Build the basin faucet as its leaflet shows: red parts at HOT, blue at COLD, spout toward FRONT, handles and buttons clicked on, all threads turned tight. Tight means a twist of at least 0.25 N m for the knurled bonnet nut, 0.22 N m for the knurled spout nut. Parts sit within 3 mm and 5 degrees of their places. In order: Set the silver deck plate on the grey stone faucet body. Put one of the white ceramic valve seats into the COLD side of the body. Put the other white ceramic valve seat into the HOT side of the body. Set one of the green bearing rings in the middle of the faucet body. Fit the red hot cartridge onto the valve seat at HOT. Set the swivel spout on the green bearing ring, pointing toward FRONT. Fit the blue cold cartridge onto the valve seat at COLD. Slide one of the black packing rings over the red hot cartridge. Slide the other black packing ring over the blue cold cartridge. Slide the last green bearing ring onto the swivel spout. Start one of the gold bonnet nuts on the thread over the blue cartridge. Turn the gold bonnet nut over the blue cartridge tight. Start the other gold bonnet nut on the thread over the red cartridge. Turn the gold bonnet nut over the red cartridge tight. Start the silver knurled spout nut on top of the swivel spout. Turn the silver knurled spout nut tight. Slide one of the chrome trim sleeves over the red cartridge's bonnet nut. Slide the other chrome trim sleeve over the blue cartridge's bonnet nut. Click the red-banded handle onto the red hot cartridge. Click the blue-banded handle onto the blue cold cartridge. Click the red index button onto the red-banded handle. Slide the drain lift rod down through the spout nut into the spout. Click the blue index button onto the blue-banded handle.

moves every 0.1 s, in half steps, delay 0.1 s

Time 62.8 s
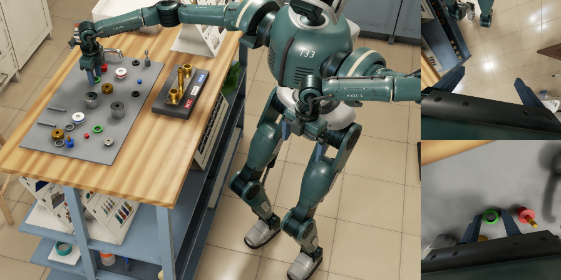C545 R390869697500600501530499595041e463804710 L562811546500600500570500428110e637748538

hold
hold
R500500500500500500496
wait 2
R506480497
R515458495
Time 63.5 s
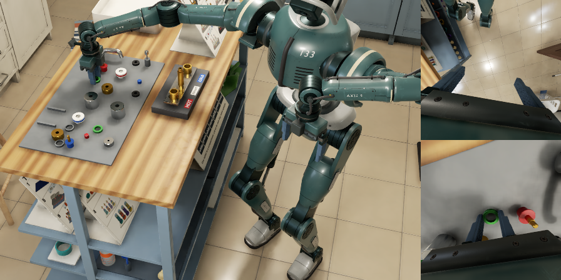C545 R390869697500600501530500595032e463804710 L562811546500600500570500428110e637748538

R541452491
R570458486500500500500
R590462483
R598464479
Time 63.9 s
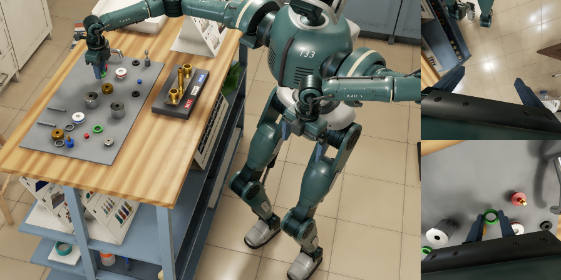C545 R399860695499600501530499595032e469799722 L562811546500600500570500428110e637748538

R602466478
R604466476
R602468478
R602468478
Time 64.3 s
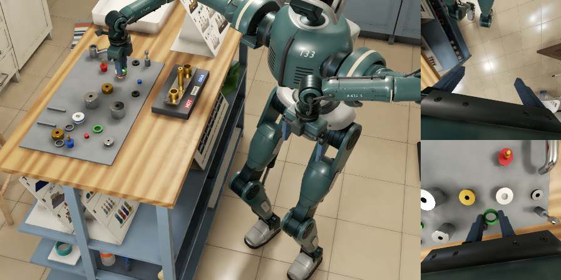C545 R421853690499600501530499595032e479790736 L562811546500600500570500428110e637748538

R602466478e542476534
R602466478
R601466477
R601466477
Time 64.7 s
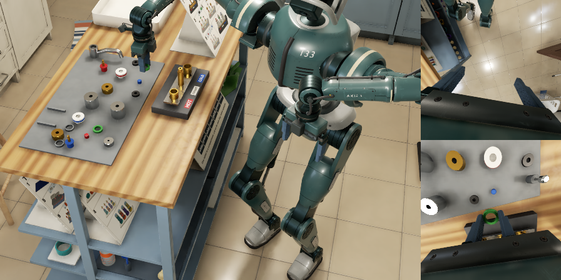C545 R443845685499600501530500595032e489784743 L562811546500600500570500428110e637748538

R600466478
R597468478
R580480482
R556494487
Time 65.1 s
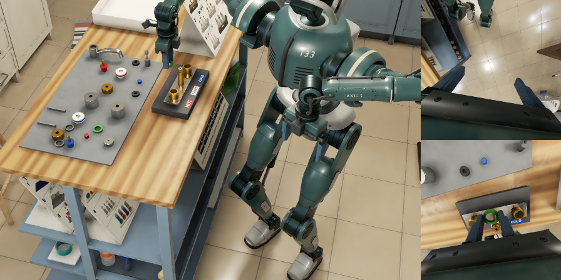C545 R465838681499600501530500595032e496780748 L562811546500600500570500428110e637748538

R531502493
R511502497
hold
hold
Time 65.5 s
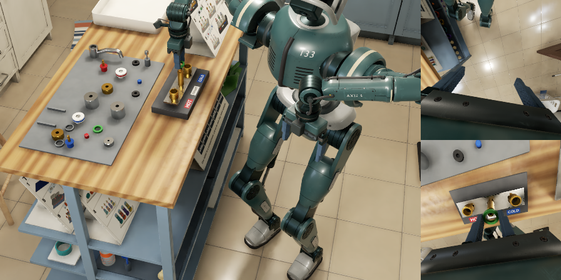C545 R473838679500600501530500595032e498779748 L562811546500600500570500428110e637748538

R501514499
R501530499
R501534499e496506499
R499532499
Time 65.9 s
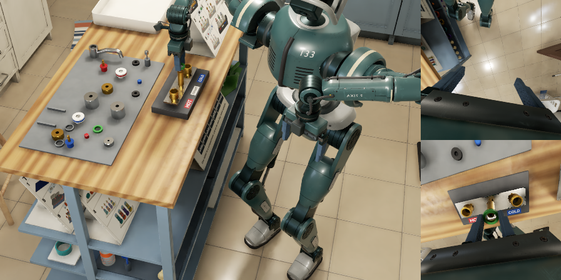C545 R473841679500600501530499595032e498779748 L562811546500600500570500428110e637748538

R499540499
R499550501
R499556501
R500552500
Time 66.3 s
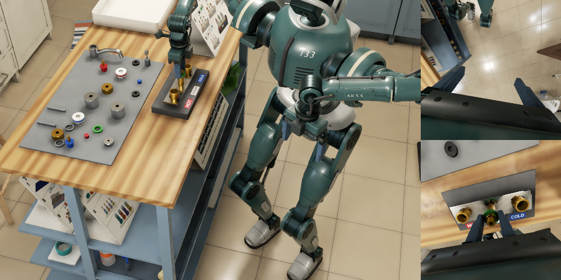C545 R473850678500600500530500595032e496780747 L562811546500600500570500428110e637748538

R500540500
R500526500
R500512500
hold
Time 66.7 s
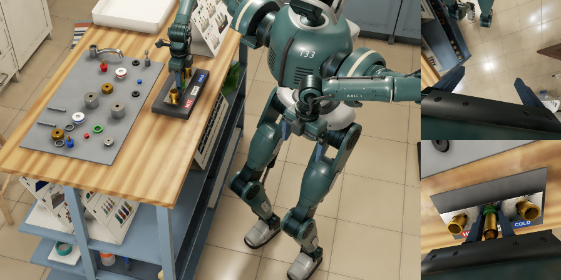C545 R473858679500600500530500595032e494780746 L562811546500600500570500428110e637748538

hold
R500500500500500500512
hold
hold
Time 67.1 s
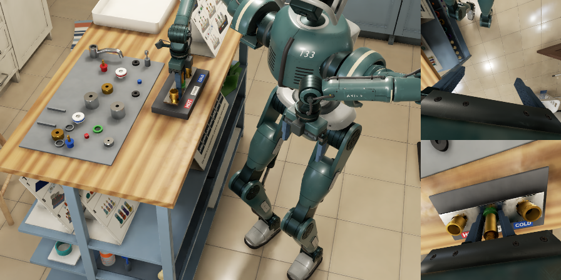C545 R473859678500600500530500595037e493780746 L562811546500600500570500428110e637748538

hold
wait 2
R500480500
R500460500
R500446500
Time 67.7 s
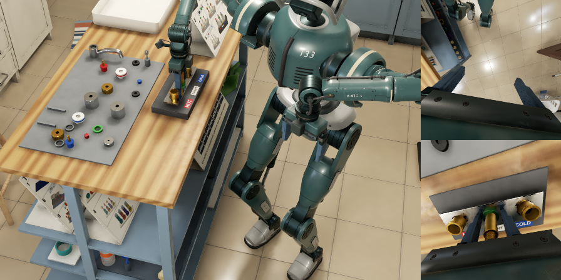C545 R473857679500600500530500595044e494780746 L562811546500600500570500428110e637748538

R500442500
R500440500e510506504
R494442500500498500482
R470448505500496500500
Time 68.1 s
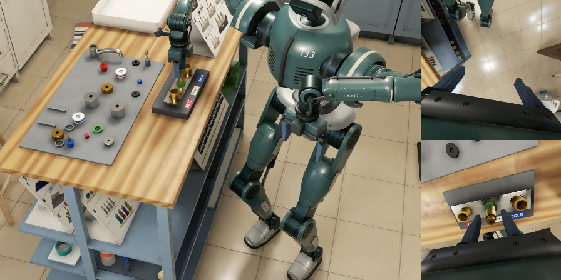C545 R473845678500600500530500595044e497779748 L562811546500600500570500428110e637748538

R445456509501492499500
R425470513500490497500
R421484514499492499500
R435498514499494501500
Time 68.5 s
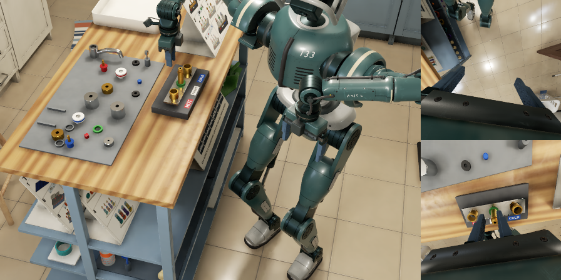C545 R462836680500600500525500597026e495781747 L562811546500600500570500428110e637748538

R456508509500494503500
R477508504
hold
hold
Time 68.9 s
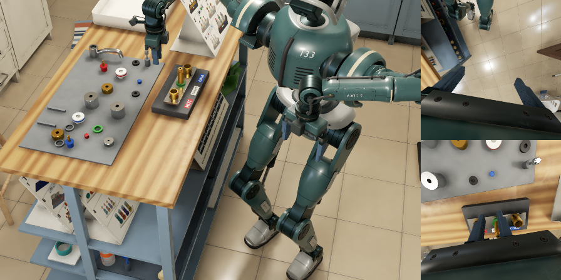C545 R452836682500600500522500598026e492782745 L562811546500600500570500428110e637748538

hold
B503502495
B510506481
B519512464
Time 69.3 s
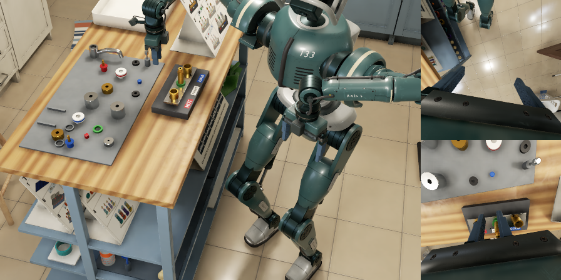C545 R452836683499600500522500598026e492782745 L561811546500600500569500428110e636748537

B525516452
B526516450
B521513459
B511507477
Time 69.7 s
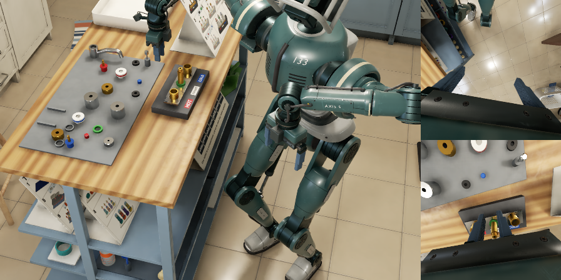C545 R455836688499600500534500594026e503782745 L545812538500600500560500420110e619748521

hold
hold
hold
hold
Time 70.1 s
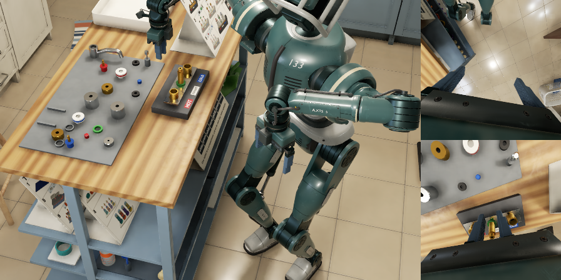C545 R456836690499600500538500592026e506782745 L540811537500600500556500417110e613748516

hold
hold
R496500502
R479504508
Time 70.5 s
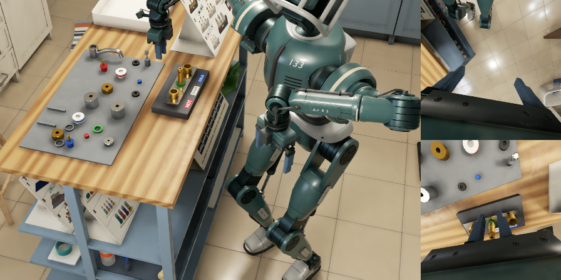C545 R456836690499600500538500593026e506782745 L540811537500600500557500418110e613748516

R458510516
R436516525
R419520531
R409522536
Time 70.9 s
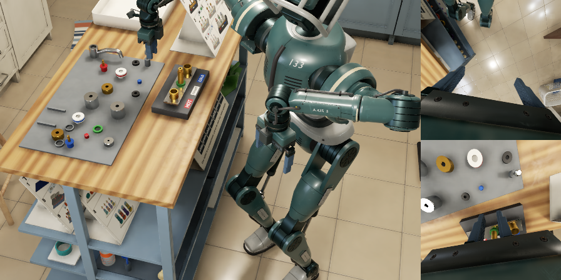C545 R445838694500600500538500593026e502784744 L540811537500600500557500418110e613748516

R406520536500500500500
R406522536
R408522534
R406522536
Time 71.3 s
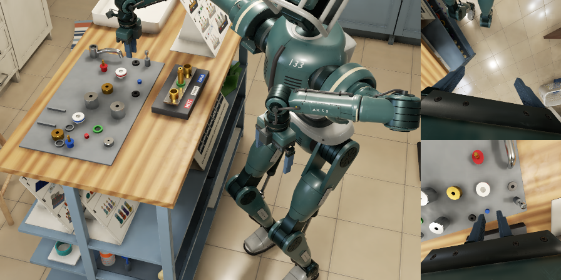C545 R425843702500600500538500593026e492789738 L540811537500600500557500418110e613748516

R405520535
R408522534
R416522531
R437522524
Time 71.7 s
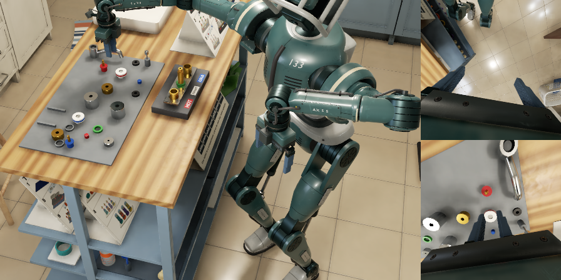C545 R405847710500600500538500593026e479797727 L540811537500600500557500418110e613748516

R458522516
R478514509501500501500
hold
hold
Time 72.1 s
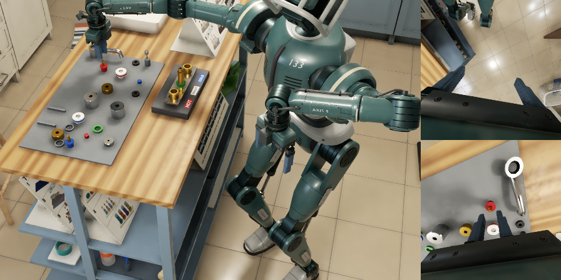C545 R397851713500600500538500593026e472800716 L540811537500600500557500418110e613748516

hold
hold
hold
R499518499
R499536499501500501500
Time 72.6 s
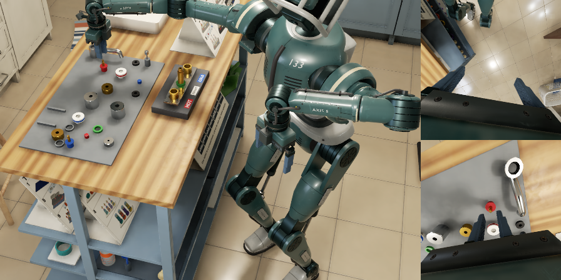C545 R397851713500600500538500593026e472800717 L540811537500600500557500418110e613748516

R499542499
R499536501
R500532500
R500528500500500500481
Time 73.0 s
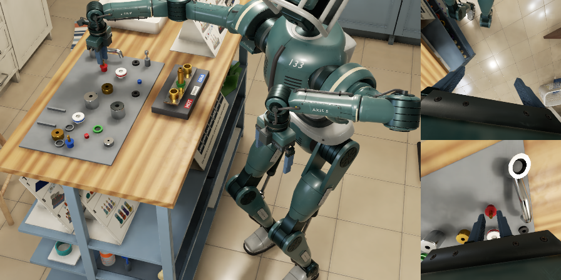C545 R397859713499600501538499593026e472803716 L540811537500600500557500418110e613748516

R500518500
R500508500
hold
hold
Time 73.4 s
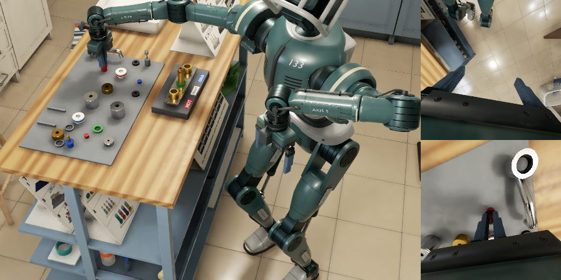C545 R397863713499600501538499593010e472804716 L540811537500600500557500418110e613748516

hold
R500500500500500500497
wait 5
R503500500
hold
R500500500
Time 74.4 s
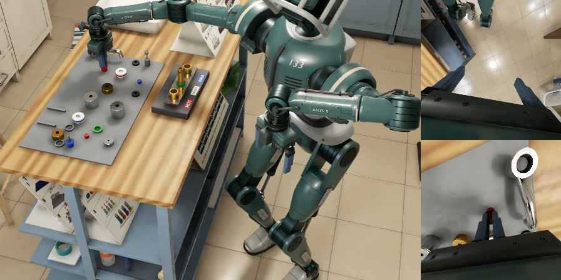C545 R397863713499600501538499593009e472804716 L540811537500600500557500418110e613748516

hold
R500496500
R501476499
R508454494
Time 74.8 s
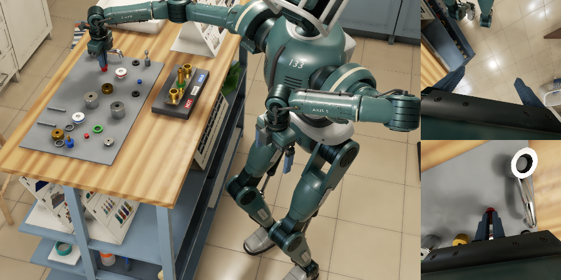C545 R397862713500600501538499593009e472804716 L540811537500600500557500418110e613748516

R530444476500498500500
R558446458
R579462445500498500500
R588478437
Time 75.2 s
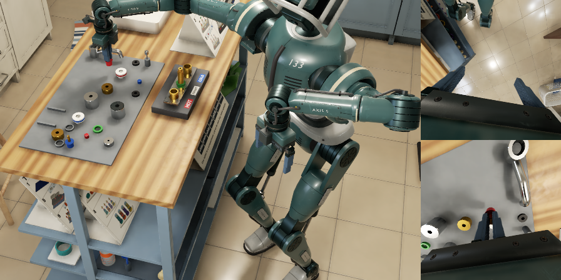C545 R406851706499600501537499593009e477800723 L540811537500600500557500418110e613748516

R592486433499496499500
R592486433
R590486433
R590488433500498497500
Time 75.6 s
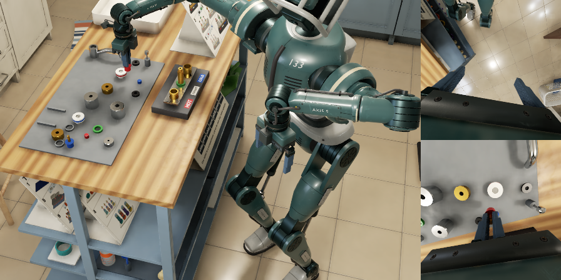C545 R425848692498600501535499594009e486794734 L540811537500600500557500418110e613748516

R592488433500496497500
R592486433
R591486432499498499500
R590486433499498499500
